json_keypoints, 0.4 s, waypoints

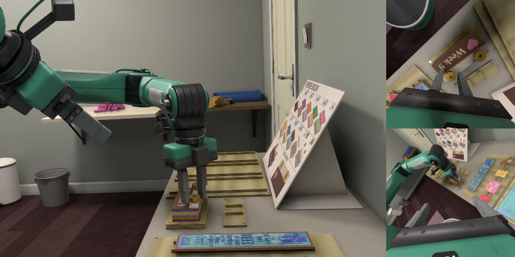R 557 -90 283, 14 78 -60, 78 -47 -42, 110. L 649 173 57, 0 0 -100, 63 77 0, 34. Camera 870 -590 354, -26 95 -18, 96 26 -6
{"right": {"points": [539.7, -183.7, 354.9, 506.3, -59.3, 309.8, 607.5, -119.8, 255.2]}, "left": {"points": [648.9, 173.0, 176.7, 666.2, 194.2, 56.7, 631.8, 152.1, 56.7]}}

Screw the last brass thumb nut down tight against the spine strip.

{"right": {"points": [539.8, -184.6, 354.6, 506.4, -60.2, 309.5, 607.7, -120.8, 254.9]}, "left": {"points": [646.3, 176.1, 199.5, 664.7, 198.5, 79.5, 628.4, 154.1, 79.4]}}
